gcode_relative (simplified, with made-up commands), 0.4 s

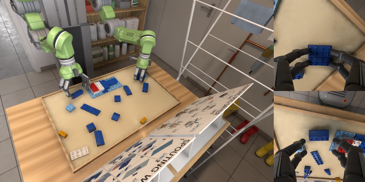R 406 -160 897, 19 4 -98, -21 98 0, 74, tips 19 -45 147, 18 45 146, -18 45 146, -18 -45 147. L 442 222 857, 0 0 -100, -58 82 0, 51, tips 18 34 137, 18 -33 137, -18 -34 137, -18 35 137. Base. Camera 933 -294 1448, -48 51 -71, 61 78 15

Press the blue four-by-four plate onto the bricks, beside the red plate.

T1 G91 G1 X0.5 Y0.2 Z-0.2 A0.0 B0.0 C0.0 S73.7
T2 G91 G1 X-2.9 Y-21.4 Z20.4 A0.2 B0.3 C-10.7 S36.5
T2 M100 (thumb) 0.0 2.5 1.2
T2 M100 (index) 0.0 -4.4 1.1
T2 M100 (middle) 0.0 -4.5 1.5
T2 M100 (ring) 0.0 4.3 2.0
